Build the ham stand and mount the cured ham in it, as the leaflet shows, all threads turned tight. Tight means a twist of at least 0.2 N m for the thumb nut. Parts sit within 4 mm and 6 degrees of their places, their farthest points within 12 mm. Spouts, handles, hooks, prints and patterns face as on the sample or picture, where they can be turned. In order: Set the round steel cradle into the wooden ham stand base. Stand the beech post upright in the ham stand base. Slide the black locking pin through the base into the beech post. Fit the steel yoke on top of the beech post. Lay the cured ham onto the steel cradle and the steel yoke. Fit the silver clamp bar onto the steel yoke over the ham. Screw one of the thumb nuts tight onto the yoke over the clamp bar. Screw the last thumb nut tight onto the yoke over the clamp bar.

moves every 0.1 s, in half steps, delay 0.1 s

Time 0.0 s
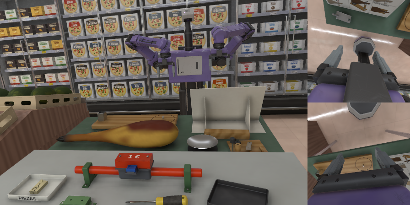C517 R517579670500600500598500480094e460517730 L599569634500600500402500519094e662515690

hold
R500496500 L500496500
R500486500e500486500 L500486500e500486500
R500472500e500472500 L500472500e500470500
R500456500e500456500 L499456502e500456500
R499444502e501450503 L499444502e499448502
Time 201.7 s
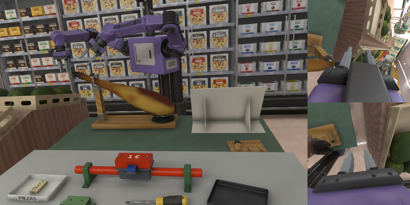C517 R351552649500600499402501519033e385498727 L404534588429569486432427488041e523491577

L671548425536428457500e586522482
L669542444535432458500e582524487
L663536463534436460500e576526491
L654530481532440461500e570526495
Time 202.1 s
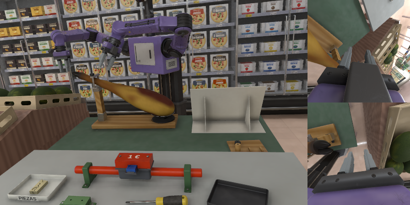C517 R351552649500600499402501519033e385498727 L438544575460590480433457440041e543497572

L641526495530444465500e562526498
L627522504527450468500e555526499
L613516511525456472500e550526500
L599512514522462474500e543526501
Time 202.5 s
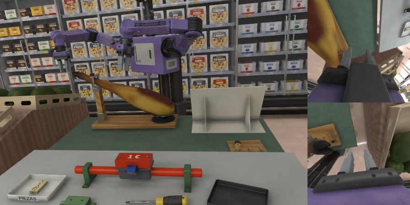C517 R351552649500600499402501519033e385498727 L459548575481597487448479418041e551501572

L584508516520466478500
L571506517517472481500
L554504516513478484500
L540502513509484489500
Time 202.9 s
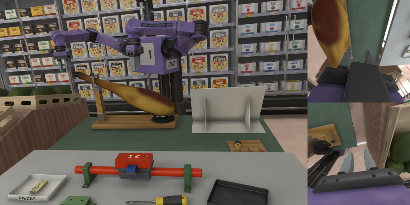C517 R351552649500600499402501519033e385498727 L474549578495600496463495407041e559505573

L525502508506490492500
hold
L504500502
hold
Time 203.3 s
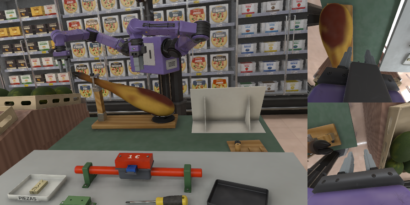C517 R351552649500600499402501519033e385498727 L478549579500600500469500405041e561506573

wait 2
L499502493499496502500
L496510479496492505500e502514496
L491520459492486508500e504520495
L488532436489478511500e507528494
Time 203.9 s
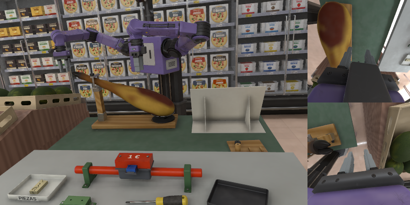C517 R351552649500600499402501519033e385498727 L478550577499600498472498404041e561506573

L487544412486470513500e511536494
L491556388480462516500e515540495
L500568367473456517500e519546497
L516580346469450517500e526552500
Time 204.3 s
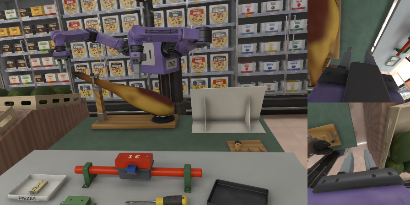C517 R351552649500600499402501519033e385498727 L476560558491599486495485401041e564514572

L536592328462446517500e531554504
L565602317456442516500e541558511
L596608310451442514500e547556518
L632610313444444509500e553552523
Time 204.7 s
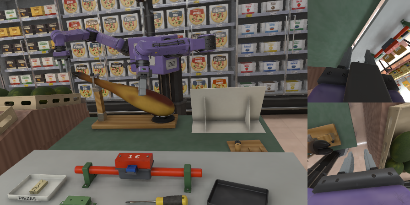C517 R351552649500600499402501519033e385498727 L483575530491593463526466409041e568522572

L667608321440450503500e558546533
L701604340437460495500
L726594366437472489500
Re500498500 L740580396440488483500e568516555
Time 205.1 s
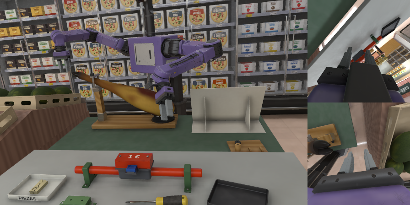C517 R351552649500600499402501519033e385498727 L518597496508570429549435442041e580532580

L719562424449508483500e564498553
L663540443462530486500e549484543
L589524460479546493500e533482529
L515512476495554502500e515486515
